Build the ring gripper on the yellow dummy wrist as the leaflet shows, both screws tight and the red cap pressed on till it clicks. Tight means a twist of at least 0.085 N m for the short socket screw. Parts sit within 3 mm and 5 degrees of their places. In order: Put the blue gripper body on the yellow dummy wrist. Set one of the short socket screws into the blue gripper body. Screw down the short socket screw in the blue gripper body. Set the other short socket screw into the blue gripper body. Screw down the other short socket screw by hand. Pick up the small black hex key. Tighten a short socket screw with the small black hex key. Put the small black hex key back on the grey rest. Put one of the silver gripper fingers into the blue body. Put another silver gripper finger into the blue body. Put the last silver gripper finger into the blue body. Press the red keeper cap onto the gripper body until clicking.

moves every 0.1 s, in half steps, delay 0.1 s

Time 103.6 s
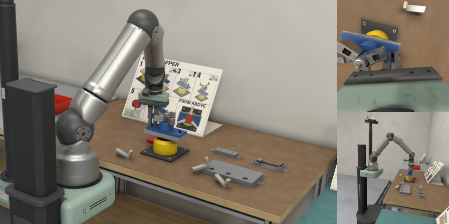C519 R494684749499600499408500539008e483574675

R503500503501468498507
R502502501500416500500
R500500500500394500500e538516485
R502500501500392500500
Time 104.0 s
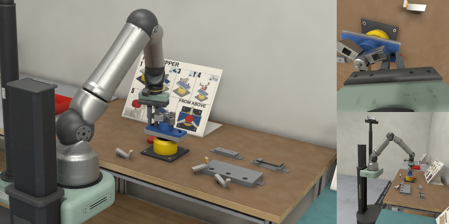C519 R494684749500600500400500505015e487576673

R501500498500392500500
R500500500502392501500
R500500500500392500500e541524484
R500502500500398500500
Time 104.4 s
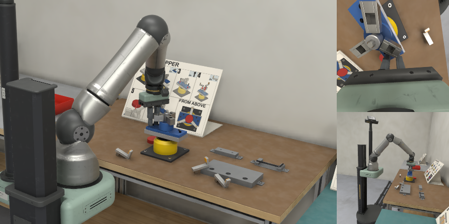C519 R494684749500600500429500430015e496580670

R500502500500430500500
R500500500500472500485
R498500499500534500500
R500500500500584500500
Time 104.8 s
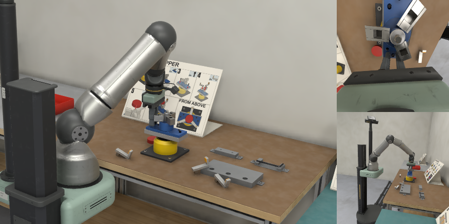C519 R494684749500600500464500407013e499582669

R500500500500606500500
R502500501500610500500e466480514
R502500501500610500500
R502500501500608500500
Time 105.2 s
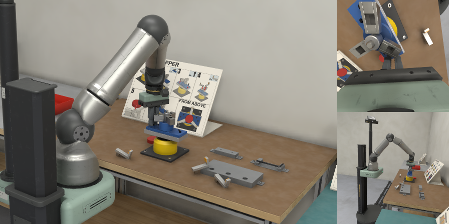C519 R494684748499600500407499464009e490577672

R502500501498608499500
R503500503498602499500e469488513
R503500503501570498500
R503500503501526498510
